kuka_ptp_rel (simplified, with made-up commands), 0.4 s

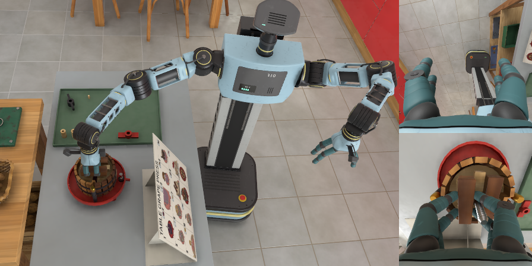R joints 63 66 -47 50 -110 96 -29, 470 -614 164, 0 0 -100, -99 -14 0, 22, tips 19 -18 131, 19 20 131, -19 19 131, -19 -20 131. L joints 141 37 -123 82 127 -98 125, 488 227 413, 0 0 -100, 0 -100 0, 112, tips 19 66 131, 19 -66 131, -19 -66 131, -19 66 131. Torso joints 736. Base. Camera 1238 -321 1453, -61 6 -79, -4 99 11

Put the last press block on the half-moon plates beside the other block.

R: PTP_REL {A1 -1.12, A2 -0.44, A3 -0.21, A4 -0.78, A5 0.32, A6 -1.49, A7 -0.28}
R: GRIP(7.6)
L: PTP_REL {A1 -0.09, A2 -0.21, A3 0.03, A4 -0.18, A5 0.04, A6 0.00, A7 0.01}
